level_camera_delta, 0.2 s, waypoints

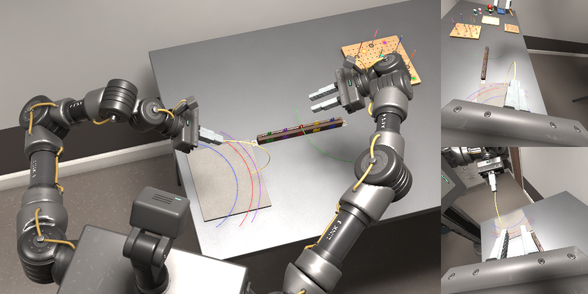R 270 1372 921, -83 56 -6, -8 0 100, 26. L 17 1417 834, 83 56 1, 1 0 -100, 0. Base. Camera 2483, 2 87 50, 100 -2 0

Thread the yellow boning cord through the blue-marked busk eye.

R469507498499500510500 L550500539500496499500 B500500500
